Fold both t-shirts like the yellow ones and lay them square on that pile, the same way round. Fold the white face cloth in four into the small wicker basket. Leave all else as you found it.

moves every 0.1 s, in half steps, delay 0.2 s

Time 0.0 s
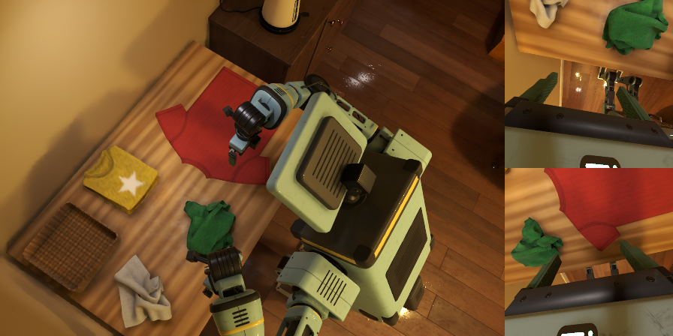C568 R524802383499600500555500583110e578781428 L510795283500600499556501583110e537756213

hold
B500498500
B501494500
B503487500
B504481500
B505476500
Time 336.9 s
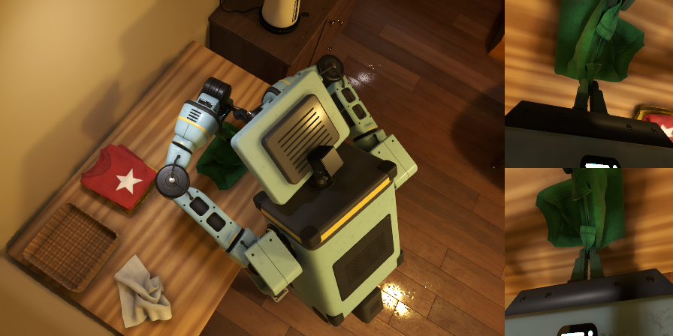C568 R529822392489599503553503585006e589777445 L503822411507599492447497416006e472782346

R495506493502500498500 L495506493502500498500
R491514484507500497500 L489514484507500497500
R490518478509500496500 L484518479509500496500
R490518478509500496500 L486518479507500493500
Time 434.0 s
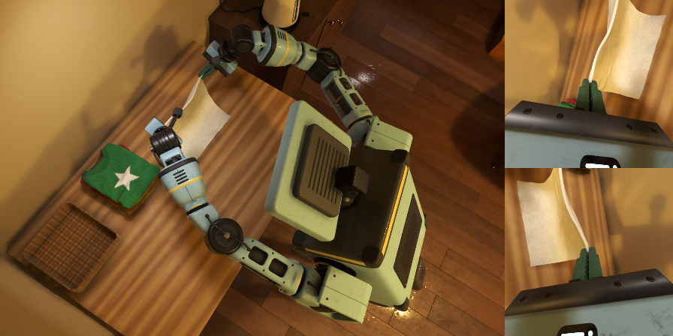C568 R485807455438577485425449543003e592791462 L455807402482577561575551458003e510780308

R485538513 L486536511504500503500
R488532510502500502500 L486534510501500504500
R490526508501500504500 L490526508
R495522507 L495524507
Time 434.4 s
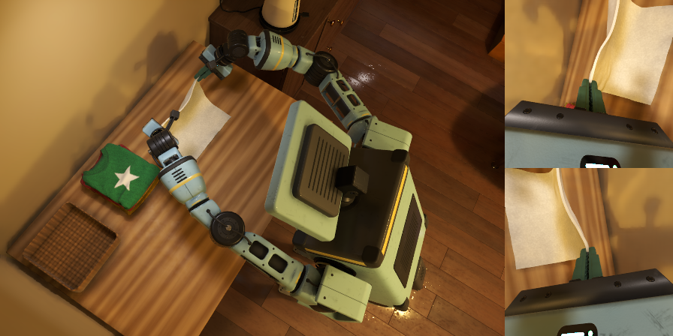C568 R481816458436576486427446542003e591795461 L451816406480576563573554458003e512785314

R497520506502500502500 L495520505502500502500
R495516503 L497516506
R498510502 L496510501
hold
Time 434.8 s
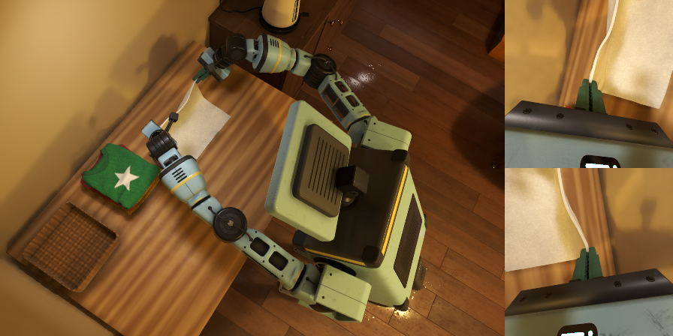C568 R480821460435575487428444541003e591798461 L449821407479575563572556458003e513788317

hold
hold
hold
R502500498 L502500498
R507502495 L507500495
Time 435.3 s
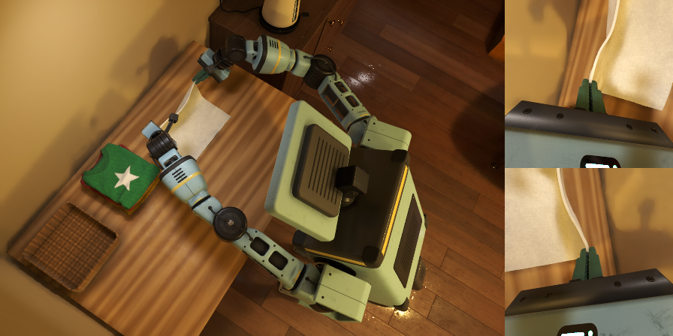C568 R480822460435575487428444541003e591798461 L449822408479575563572556458003e514789318

R509504494 L509502494
R512504492500502500500e517496509 L512504492e484496464
R516506491 L514506490e483494462
R521508488 L517506487502502502500
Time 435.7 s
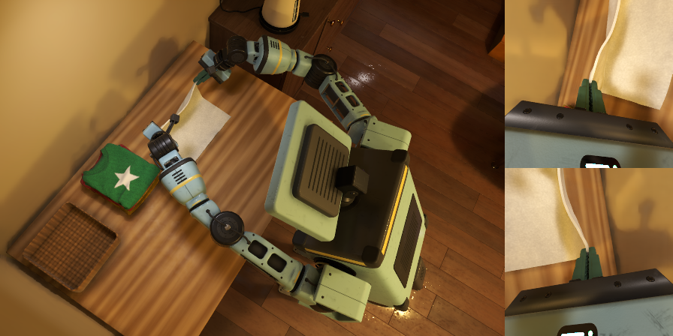C568 R481823459435575487428444541003e592799462 L450823407478575563572556459003e511789314

R525512486500500502500 L523510486
R526512483 L526512483
R528512483 L528512483
R530514483502500500500 L528512483502502502500
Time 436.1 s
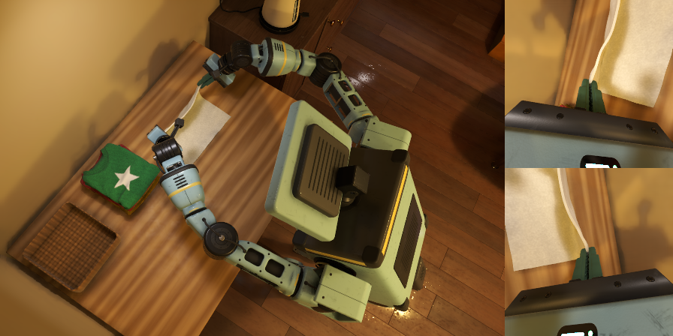C568 R485824457434574488429443542003e597799464 L454824404478574564571557458003e507789305

R530516483502500502500 L528514483
R528518483 L528518481502502502500
R530520481502500502500 L528520481e493492464
R530522481 L528522483502500502500e494492466
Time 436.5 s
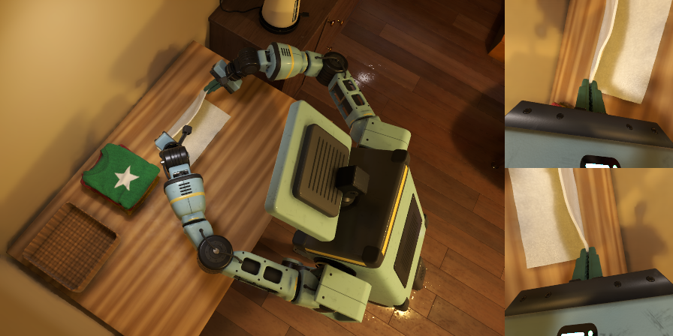C568 R491827453433573489430442541003e604801467 L460827400478573564570558458003e503789295

R528524483502502502500 L527520485
R526526483501502504500 L525524484502502502500
R525522484 L521524484501502504500
R525526484502500502500 L523526484
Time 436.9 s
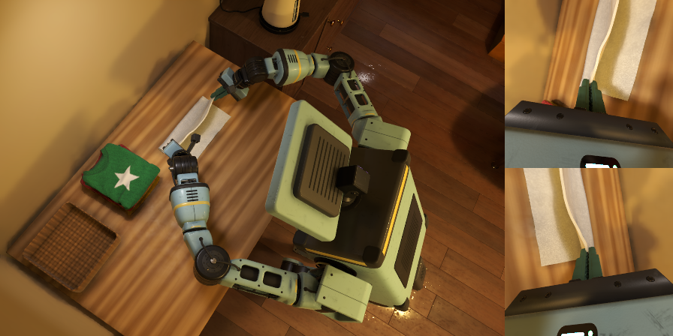C568 R497832449432573490431441541003e610802468 L466832396477572565569559459003e502788288

R523526486502500502500 L521524486502500502500
R521528488502500502500 L519526487504502503500
R519526487502500502500 L516526489504502503500
R518526489502500502500 L516526489502500502500
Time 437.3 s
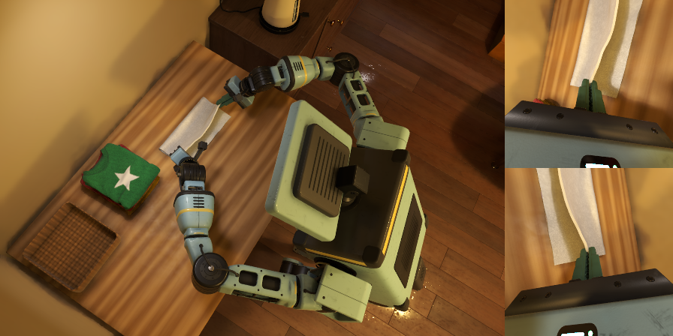C568 R503838445430571491433438541003e616804470 L471837393475571566568561459003e501789283

R516524491 L514524490502500502500e498506487
R514524490502500502500e512504502 L514524492e500504492
R512522492 L514520492500500502500
R511518494 L511518494
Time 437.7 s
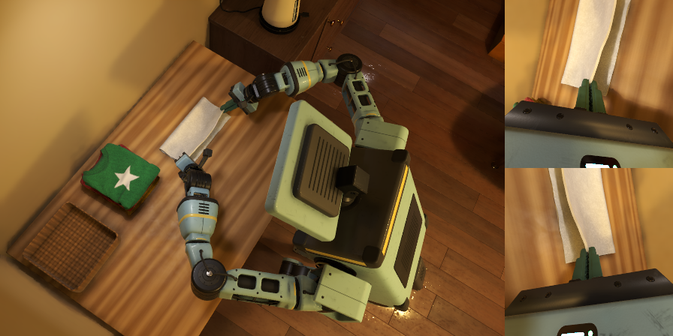C568 R506843443429570492433437540003e619806470 L474843390475569567566563460003e500792280

R509520494500500502500 L509522494502500502500
R507518495 L507520495
R505512497
hold
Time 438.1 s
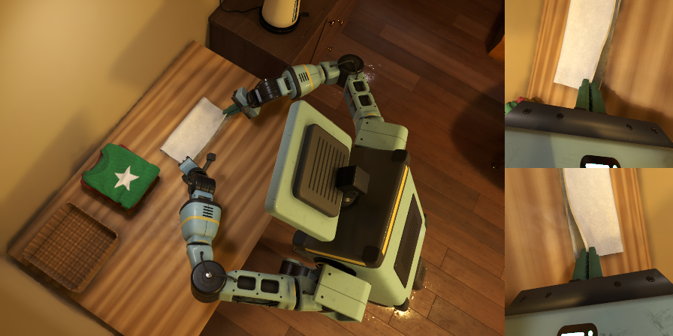C568 R509847441428569493434436540003e622807470 L477848389474569568566564460003e500794278

hold
hold
R500500500502500500514 L500500500500500500514
R500500500502500500505 L500500500500500500505
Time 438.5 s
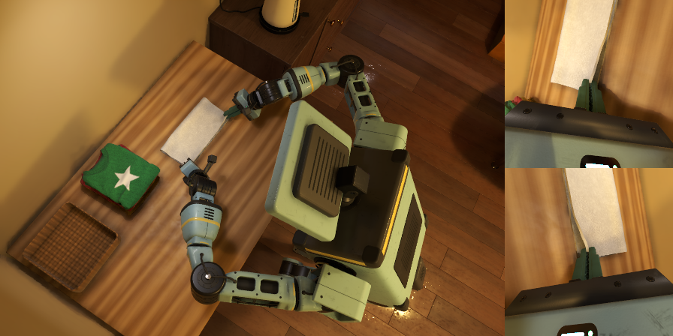C568 R509849441428569492435436540003e622808470 L477849389474569568565564460003e500795278

R500500500500500500508 L500500500500500500505
R498498502 L498498500
R495496503500500500507 L496498501500500500507
R495496503 L493496503
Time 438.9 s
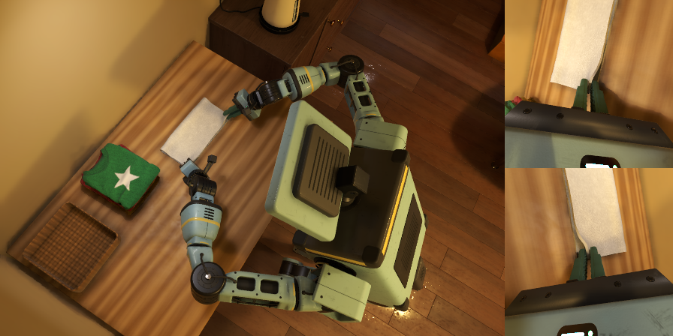C568 R509849441428569493435436540011e622808470 L477849389474569568566564460011e500795278

R495496503500500500505 L495496503500500500505
R496496501 L495494503
R496496501
L498498502
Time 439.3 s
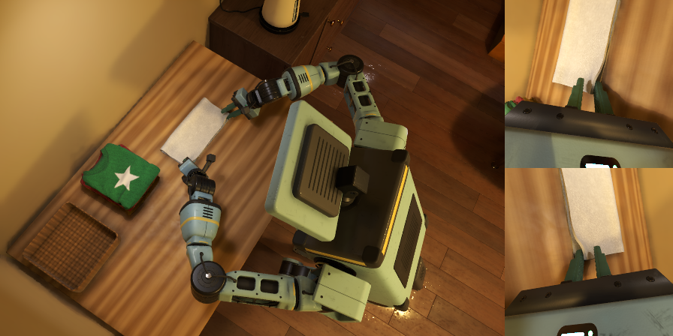C568 R508848441428569493435436540020e621807470 L476848389474569568566564460020e500794278

R500498500 L500500500
R509500496 L507500495
R516500491 L514498489
R519498487 L519498487
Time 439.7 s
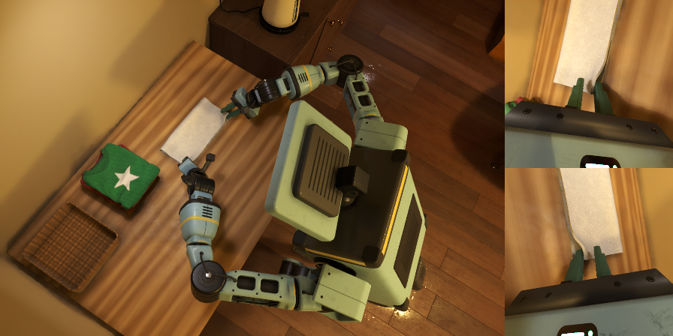C568 R508847441428569493435436540020e621807470 L476848389474569568565564460020e500794279

R518498489 L518498489
R516498491 L516498491
R514498490 L514496490
R514496490 L514496492
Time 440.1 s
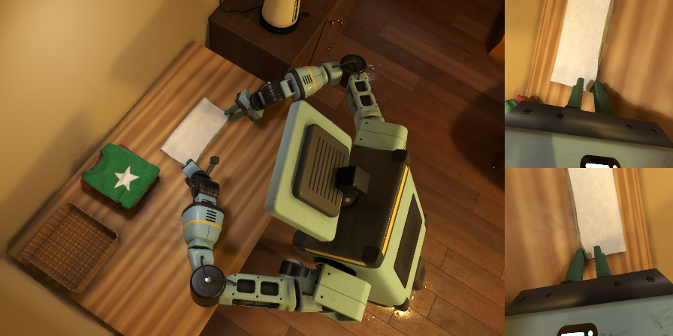C568 R512847439428569493435435540020e624807470 L480847387474569568566564460020e500794276

R511494494 L513494494
R509490496 L509488494498494498500
R509484498 L507480493499488494500
R509476498 L509474496498484491500e500478500
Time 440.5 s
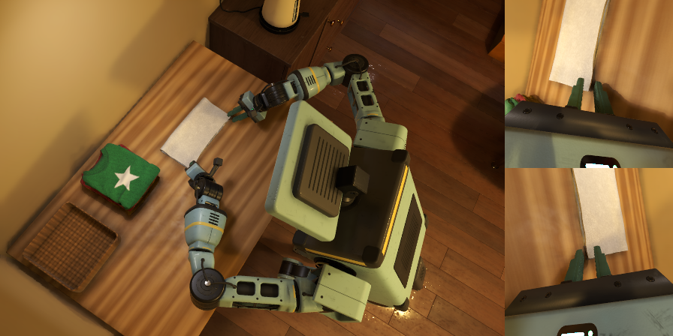C568 R515846437428569493435436540020e626806471 L482846385473569567566564461020e500794274

R508470500 L509470496498484491500e501474506
R508468500 L507472495498484491500
R508470500 L505476495498484491505
R506480499500502498500 L505488495498484491500
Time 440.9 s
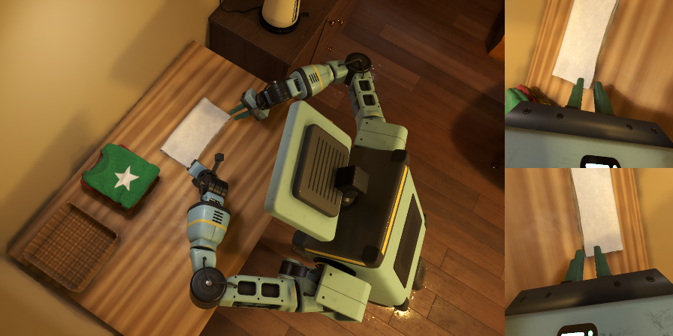C568 R516840437428569493435435540020e627805471 L484840384470571563574560468020e500790274

R504486501 L505494497498482491500
R504490501498502498500 L503498496498480489500
R504490501499502496504 L501498496498480489500
R504490499 L501498494498480489500
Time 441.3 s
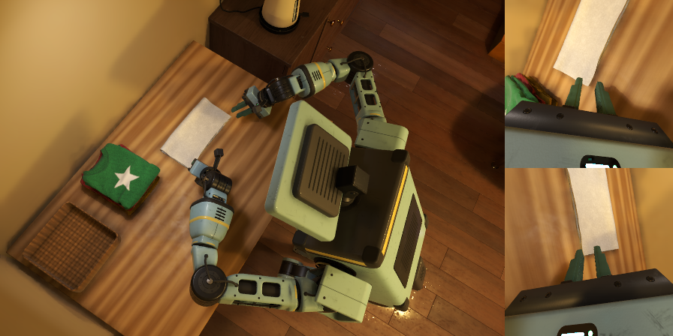C568 R518837437428569494435436540020e628803471 L485838383467575558581554477025e500788275

R504490499501500496500 L503498494498480491505
R504490501501502496497 L503498494496480491500
R504490501 L503500494496480489504
R504490499498502498500 L503500494498480489500e502492513
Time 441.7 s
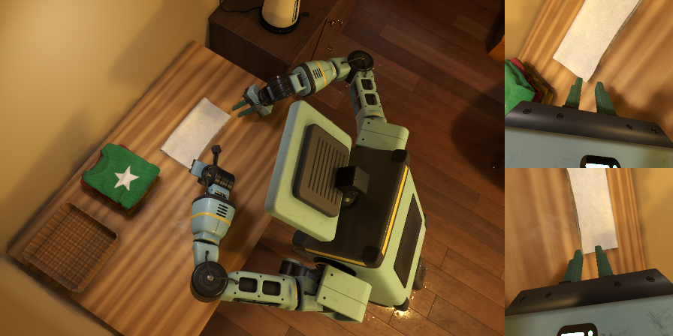C568 R519834437430572494433438541024e628802471 L486837382464578551588547489030e500787278

R504490499499502496500 L503498494498480489500
R504490499 L503498494498482489500
R504490501500502498500 L503500494498482491503
R504490501501502496505 L503500494498480491500
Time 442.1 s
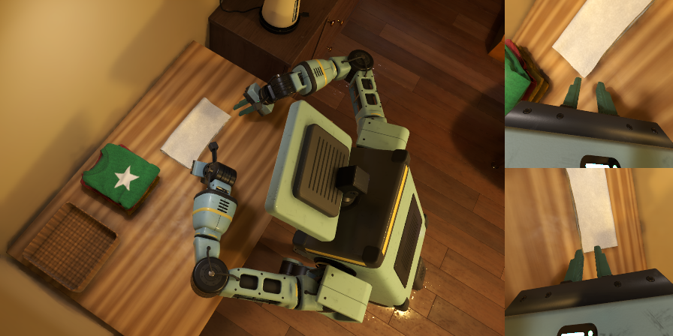C568 R520832437432573495432440542021e627801471 L486837380464582544592540502029e501786281

R504490499499502496503 L503498494498480489500
R504492501 L503498494498480489500
R504492501500500498500 L503498494498480489504
R504490499501502496500 L505500495498480489500e503488515
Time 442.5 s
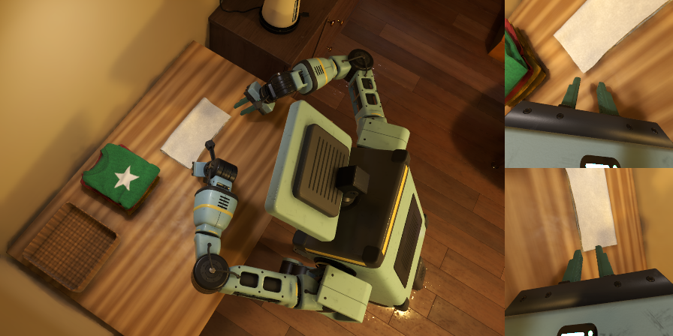C568 R521830437434575496432442544024e627800471 L487837379464586537593533515032e501785283

R504490499 L505500495496480489500
R504492501501502496500 L503500494496480489500
R506492501 L503500494498482489503
R504490499498500498500 L503500493498482491500
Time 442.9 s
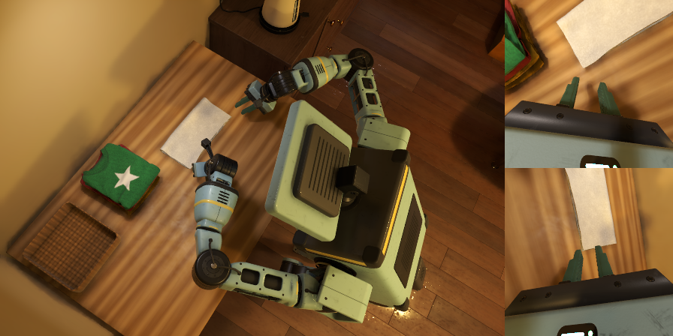C568 R522828437435576497431443544024e626799471 L488837378466589530592526528036e502783286

R504492499499502496505 L503500493498480491500
R504492501 L505498495498480489500
R502492500500502498500 L505500497498480489504
R504492501501502496500 L503500494498480489500
